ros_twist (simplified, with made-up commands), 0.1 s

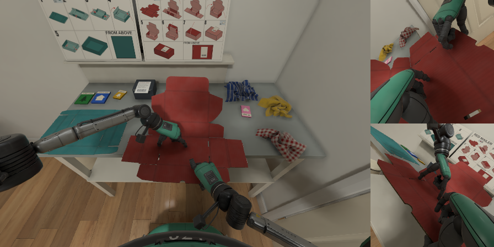R 328 -41 801, 37 20 -91, 81 42 42, 31, tips 16 15 107, 16 78 108, 6 44 75, -10 40 66, -21 39 59. L 458 58 812, 1 0 -100, 4 100 0, 74, tips 16 14 122, 15 -107 122, 6 -44 75, -10 -41 66, -21 -39 59. Base. Head 0 45. Camera 105 1 1362, 66 0 -75, 0 -100 0

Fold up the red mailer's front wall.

right_twist: {linear: {x: 0.061, y: -0.004, z: 0.133}, angular: {x: 0.00, y: 0.00, z: 0.00}}
right_gripper: {position: 0.030}
right_thumb: {thumb_x: 0.000, thumb_y: 0.000, thumb_z: 0.000}
right_index: {index_x: 0.000, index_y: 0.000, index_z: 0.000}
right_middle: {middle_x: 0.000, middle_y: 0.000, middle_z: 0.000}
right_ring: {ring_x: 0.000, ring_y: 0.000, ring_z: 0.000}
right_little: {little_x: 0.000, little_y: 0.000, little_z: 0.000}
left_twist: {linear: {x: 0.000, y: 0.000, z: 0.000}, angular: {x: 0.00, y: 0.00, z: 0.00}}
left_gripper: {position: 0.059}
left_thumb: {thumb_x: 0.000, thumb_y: 0.000, thumb_z: 0.000}
left_index: {index_x: 0.000, index_y: 0.021, index_z: 0.006}
left_middle: {middle_x: 0.000, middle_y: 0.000, middle_z: 0.000}
left_ring: {ring_x: 0.000, ring_y: 0.000, ring_z: 0.000}
left_little: {little_x: 0.000, little_y: 0.000, little_z: 0.000}
cmd_vel: {linear: {x: 0.000, y: 0.000}, angular: {z: 0.00}}
head: {pan: 0.00, tilt: 0.00}
